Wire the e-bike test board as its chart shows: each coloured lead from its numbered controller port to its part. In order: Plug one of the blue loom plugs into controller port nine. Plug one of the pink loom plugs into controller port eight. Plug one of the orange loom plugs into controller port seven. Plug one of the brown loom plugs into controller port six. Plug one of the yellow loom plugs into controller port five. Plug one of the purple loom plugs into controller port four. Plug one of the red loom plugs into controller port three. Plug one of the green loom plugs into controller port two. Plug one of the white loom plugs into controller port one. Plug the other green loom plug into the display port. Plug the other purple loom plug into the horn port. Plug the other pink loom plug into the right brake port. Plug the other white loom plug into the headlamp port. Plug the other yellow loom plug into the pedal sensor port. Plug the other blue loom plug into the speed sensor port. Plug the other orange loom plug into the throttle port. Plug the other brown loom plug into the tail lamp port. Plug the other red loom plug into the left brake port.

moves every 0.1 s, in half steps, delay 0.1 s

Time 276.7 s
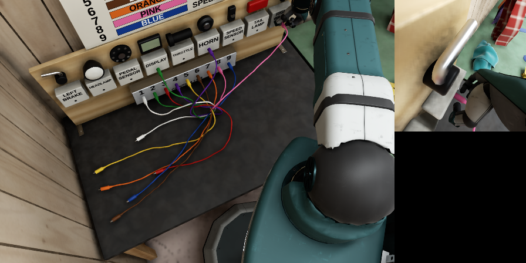C564 R571705454446584507580548538016t517525607i518567607m507545568e565602362

R528464478500504500500m500499504
R534446457500506500500m500499503
R527442436500506500500
R490452425504496498500
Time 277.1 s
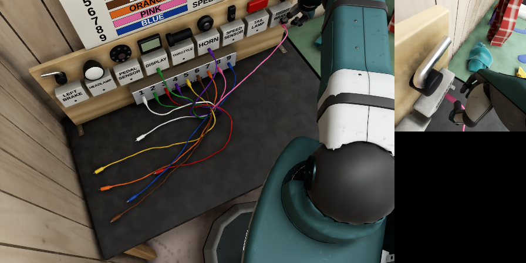C564 R576698450447584509581547536013t517528606i517567607m506544573e567590361

R448470424506486496500
R417488429506478494500
R407496436506474494500
R402500442506472494500
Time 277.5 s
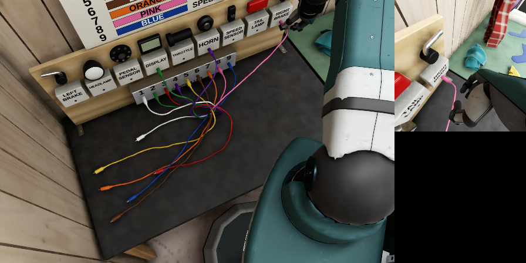C564 R568691435448585509579544544012t518528606i517567607m506543574e564569356

R400500444508472495500
R398502444508472495500
R398500444508472495500
R398500442508470497500
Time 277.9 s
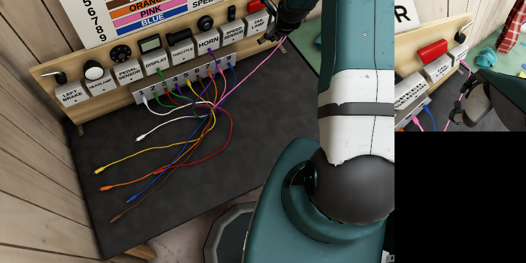C564 R548691423450587504570537561012t518528606i517567607m506543574e554561354

R398500442510470497500
R398500442510468497500
R398500442510468497500
R398500442510468497500
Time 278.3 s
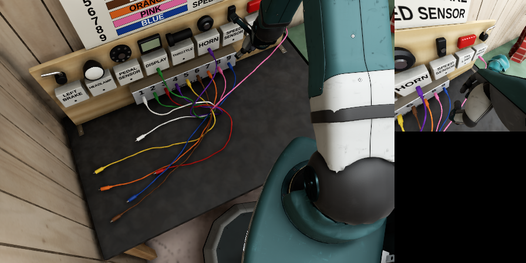C564 R529691411453588500556530578012t518528606i517567607m506543574e543557352

R398500442510468497500
R396502442510466497500
R396502442510466499500
R396500440510466499500
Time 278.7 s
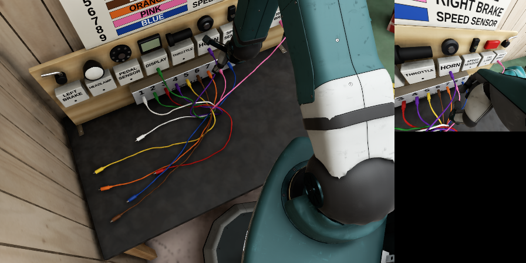C564 R509692399456590496536522591012t518528606i517567607m506543574e531555349

R398500440510466499500
R398500440512466499500
R398502440512466499500
R398502440512466501500
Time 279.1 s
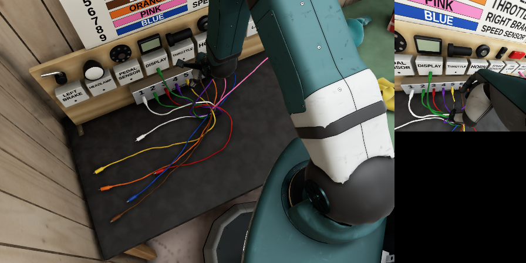C564 R491692388458591493516515598012t518528606i517567607m506543574e518556344

R398504440512466501500
R398508440512466501500
R400514440510468501500
R406528442510470501500
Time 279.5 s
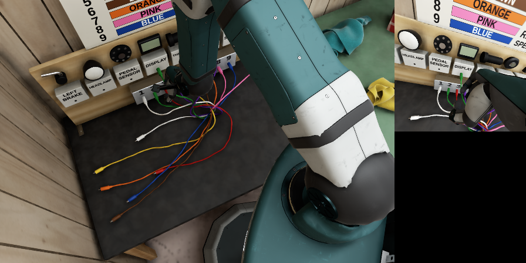C564 R468693375461592490488505599012t518528606i517567607m506543574e506558338

R416544449510472503500
R433564461508478503500
R452580472506486502500
R471590486504492502500
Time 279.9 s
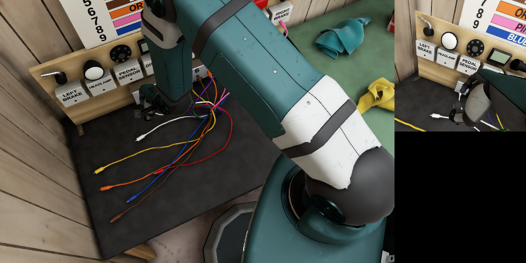C564 R452701365463592489469499595012t518528606i517567607m506543574e494568334

R485594493
R494594498500498500500
R498594500
R498592502
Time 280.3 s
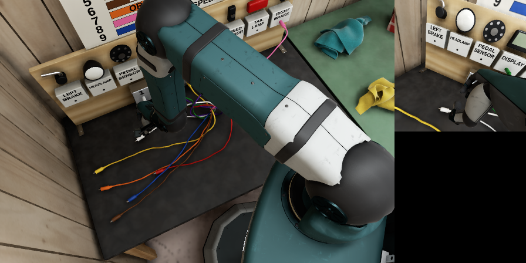C564 R447718363463592489465497594012t518528606i517567607m506543574e488587335

R498588502
R500568502
R502546502
R502522502
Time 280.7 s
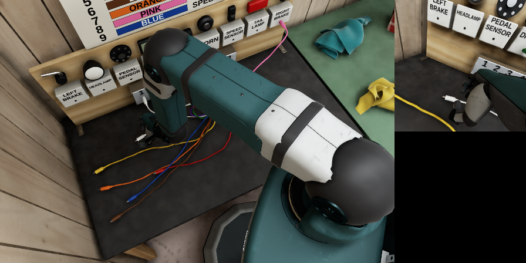C564 R446738363463592488465497593012t518528606i517567607m506543574e487604336

hold
hold
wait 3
R502498502
hold
